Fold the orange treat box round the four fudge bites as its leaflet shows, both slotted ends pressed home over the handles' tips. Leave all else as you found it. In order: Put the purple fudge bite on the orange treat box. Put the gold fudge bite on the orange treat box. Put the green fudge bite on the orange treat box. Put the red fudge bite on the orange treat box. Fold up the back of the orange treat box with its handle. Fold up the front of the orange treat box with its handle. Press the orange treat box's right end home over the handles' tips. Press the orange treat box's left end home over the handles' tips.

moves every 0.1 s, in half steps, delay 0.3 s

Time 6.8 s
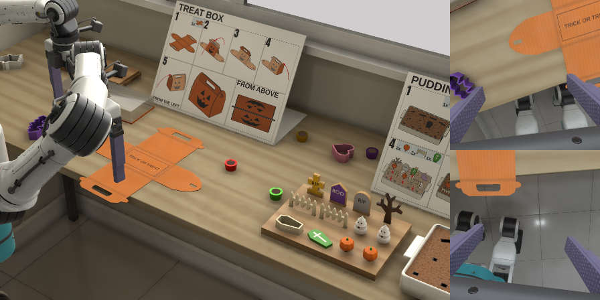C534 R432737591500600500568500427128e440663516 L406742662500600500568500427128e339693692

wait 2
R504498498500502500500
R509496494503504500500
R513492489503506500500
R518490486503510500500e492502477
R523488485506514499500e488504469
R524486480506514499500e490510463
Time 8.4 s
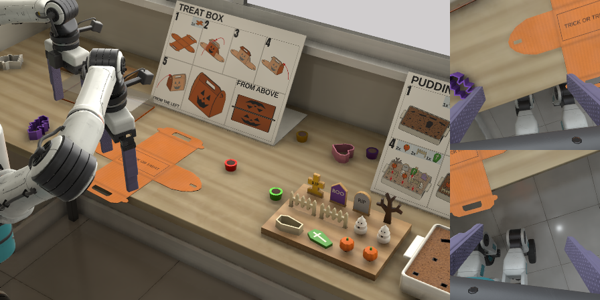C534 R444731580501599513548511413128e436671497 L406742662500600500568500427128e339693692

R513504472515514510500e499558457
R508508479513512512500e503560465
R503512485512510514500e508566471
R500516493514506515500e516570484
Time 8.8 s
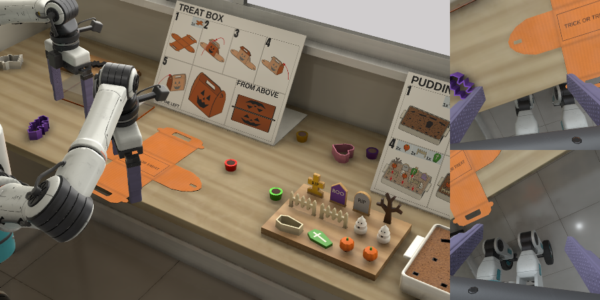C534 R449730571496597525532525408128e435683485 L406742662500600500568499427128e339693692

R496516499511502515500e521570491
R491518506510498514500e524566500
R487518515510494514500e529562511
R482516522508490513500e537558521
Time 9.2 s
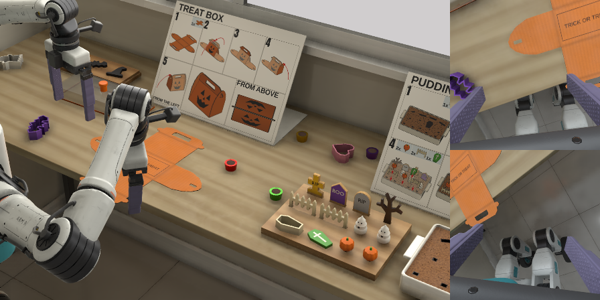C534 R450733569487592537523539411128e437698479 L406742662500600500568500427128e339693692

R479514527505488511500
R475512531503484507500e546548543
R474510533499482504500e546538550 Le500500500
R473506535498480503500e546524553
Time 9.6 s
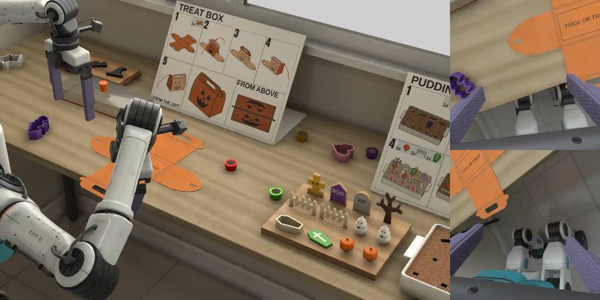C534 R447736573476587542523547415128e443712481 L406742662500600500568500427128e339693692

R469502537496478499500e548514564
R470502535493480495500e542500562
R472502529493480493500e535492557
R477500525491480489500e530482558 Le501502498
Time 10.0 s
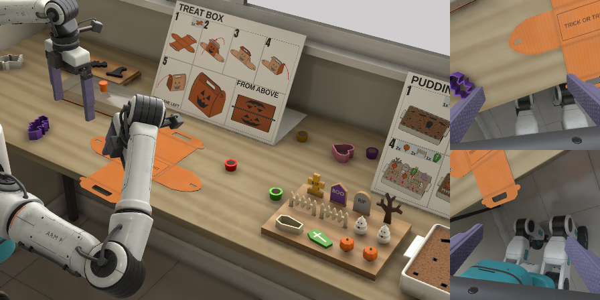C534 R441738580467587537533547418128e453721491 L406742662500600500568500427128e339693692

R479500522489482487500e525476557
R480498520489484485500e521468557
R484498516489486485500e515464548
R489498512488488482500e510460544
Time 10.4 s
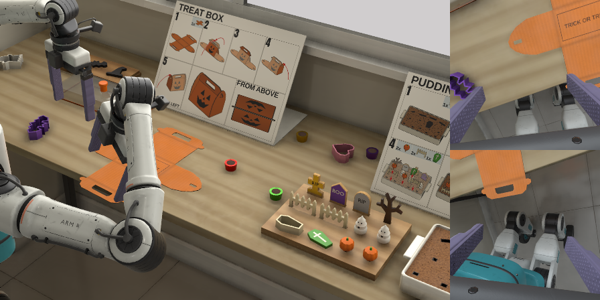C534 R435738586469591526549539422128e461719505 L406742662500600500568500427128e339693692

R493498510488490482500e507460542
R494498508488490482500e503458537
R497496505490492483500e501464533
R498496503492494484500e497464528
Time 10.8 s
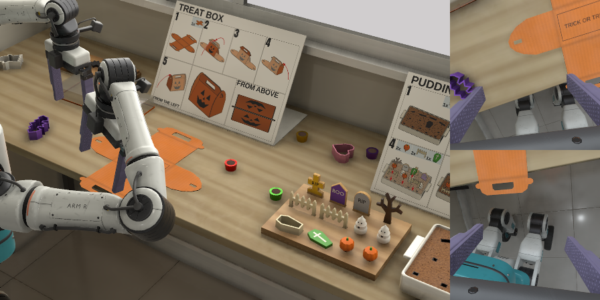C534 R432738589477596515560526424128e465711517 L406742662500600500568500427128e339693692

R500496503492496487500
R502496501492496487500e496472519
R502498501494498488500
R502496501497498490500e496480509
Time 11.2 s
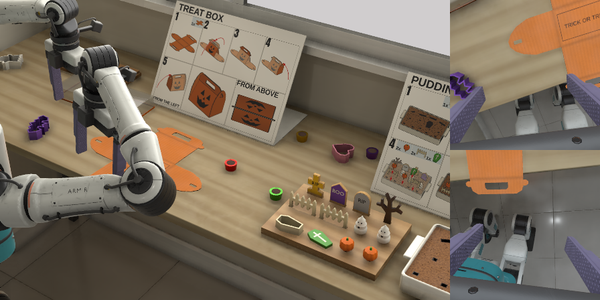C534 R431737591490599506567511426128e466702524 L406742662500600500568500427128e339693692

R503498500497498493500
hold
R500500500
hold
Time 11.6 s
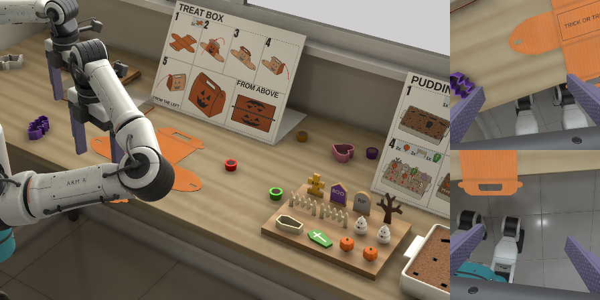C534 R432737591499600501569501428128e465697528 L406742662500600500568500427128e339693692

hold
B503500496
B514500483
R502500501 B530499465
R504502501 B542498451
L506502499 B546498446
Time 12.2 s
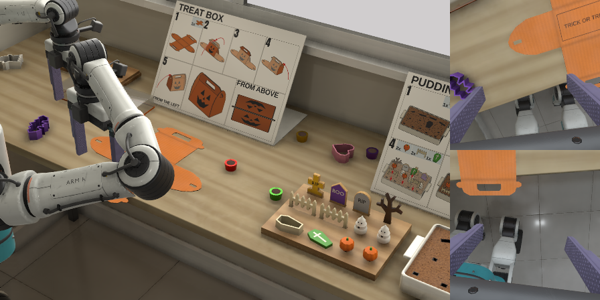C534 R432737591500600500569500428128e465696528 L406742662500600500568500427128e340693692

B541498451
B530499464
L497498500 B515500483
R497498500 L496498502 B506500504
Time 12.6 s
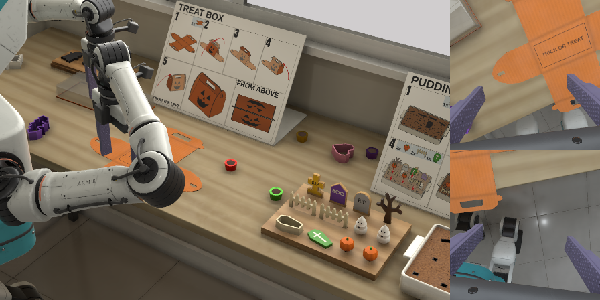C534 R447737589500600500558500419128e470696522 L431742662500600500558500418128e369693701

B510500524
R500500503 B521500540
L502504504 B530501553
B534502560
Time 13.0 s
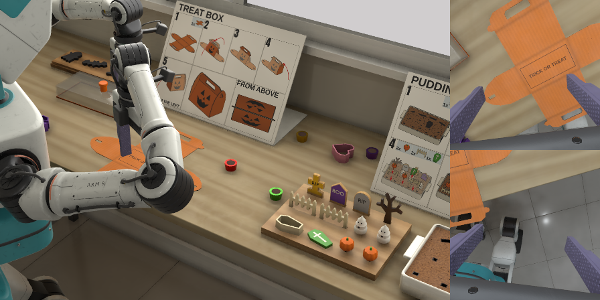C534 R454736588500600501553501415128e474696520 L443742662500600500553500415128e383693705

R499500502 B535502561
R499500502 L499500502 B532502556
L500500500 B526501545
B517501529
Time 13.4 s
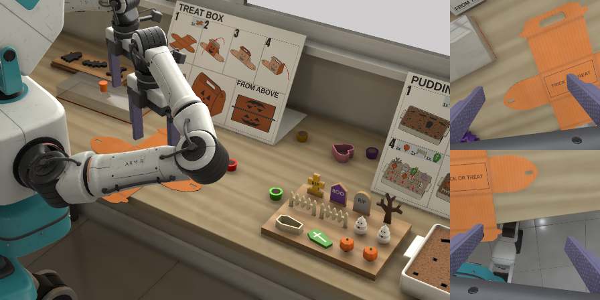C534 R462737605500600500564501423128e492696545 L440742678500600500563500422128e374693714

B506500512
R501498496 L502498497
hold
L500500500
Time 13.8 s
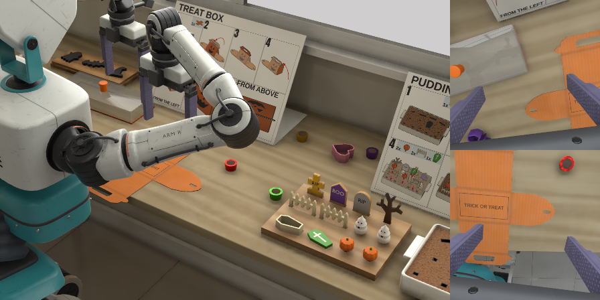C534 R468737629500600500575500434128e506696572 L436742698500600499575499433128e366693722

hold
hold
hold
hold
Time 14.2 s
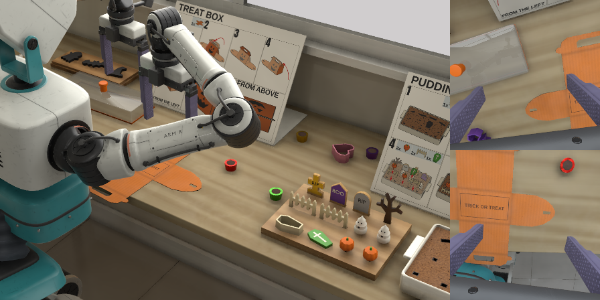C534 R468736630500600500576500435128e506696571 L435742698500600500575500434128e366693721

R521504505501502498460e499498487
R546508511503504495460e497494473
R571512514506508492460e496494460
R588516518507510490500e499504467
R598518521508510489500e503516472
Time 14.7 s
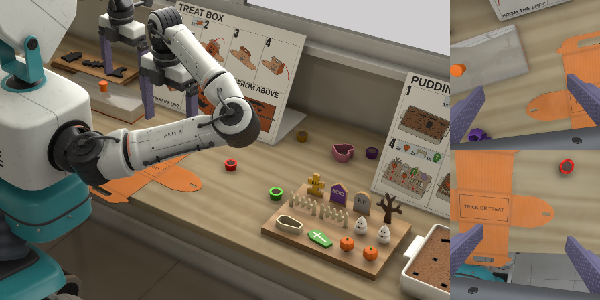C534 R470737631500600501575500434128e506696570 L435742698500600500575500434128e366693722

R604520523509510487460
R606518524509510487460
R604518523509510487500
R604520523509512487500
